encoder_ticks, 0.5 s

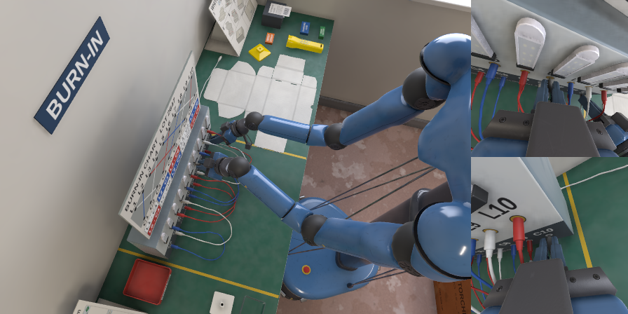R joints 2 15 71 21 -43 -4, 679 -181 843, 70 22 -68, 0 -95 -31, 11. L joints -24 21 78 -10 -55 32, 678 -19 928, 70 -16 -69, 0 -98 22, 11. Torso joints 726. Base. Camera 437 434 2066, 10 -42 -90, -96 -27 2
2071,2221,2860,2290,1557,1997,11,1771,2291,2937,1930,1427,2414,11,726,0,0,2048

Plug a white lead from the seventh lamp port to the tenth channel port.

2070,2251,2813,2297,1578,1988,0,1778,2319,2891,1931,1448,2413,0,726,0,0,2048
